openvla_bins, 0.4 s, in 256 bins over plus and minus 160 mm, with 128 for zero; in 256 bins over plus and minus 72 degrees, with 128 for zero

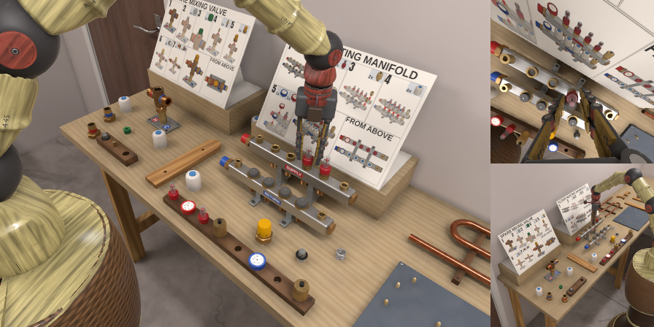R 166 -27 959, 0 76 65, 98 12 -14, 33. Base. Camera 760, 0 -76 -65

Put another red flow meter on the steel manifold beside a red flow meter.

116 91 89 128 119 120 82 128 128 128
